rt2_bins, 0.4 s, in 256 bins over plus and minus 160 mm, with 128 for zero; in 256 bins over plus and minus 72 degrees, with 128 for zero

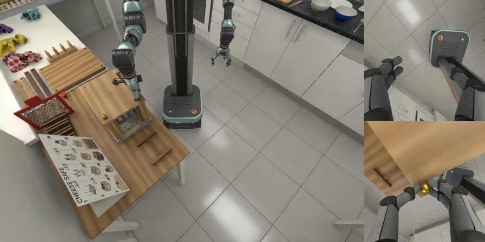R 580 -207 1040, 0 0 -100, -97 -23 0, 14, tips 0 -16 144, 12 14 146, -12 15 146. L 115 290 829, 0 0 -100, 1 -100 0, 90, tips 0 54 145, 12 -53 147, -12 -53 147. Base. Camera 1136 29 1734, -51 -2 -86, 0 100 -2

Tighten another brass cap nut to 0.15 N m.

0 128 129 128 129 128 165 217 128 118 132 128 137 131 128 138 131 128 128 128 128 128 128 73 128 128 128 128 128 128 128 128 128 128 128 128
